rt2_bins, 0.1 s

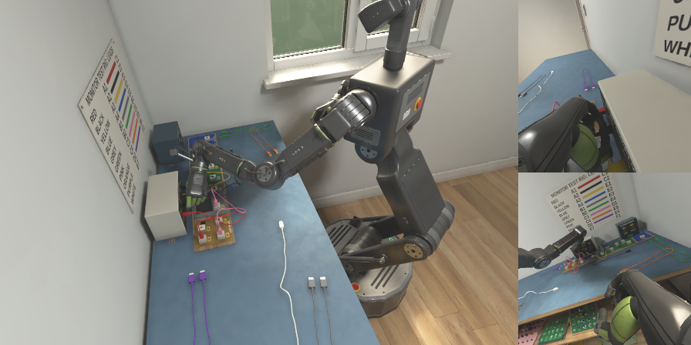R 276 1 133, -49 72 -50, 82 57 0, 9, tips 18 30 106, 18 64 108, 7 43 74, -10 40 66, -21 39 59. L 432 649 65, 19 42 -89, 82 -56 -9, 3, tips 16 -34 107, 18 -59 110, 6 -45 63, -10 -43 55, -22 -42 50. Base. Camera -378 1005 898, 56 -52 -65, -72 -68 -9

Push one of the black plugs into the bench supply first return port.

0 128 128 128 128 128 128 230 128 128 128 128 128 128 128 128 128 128 128 128 128 128 128 128 127 129 128 128 128 220 128 130 128 127 124 127 128 129 132 128 130 131 128 130 131 128 128 128
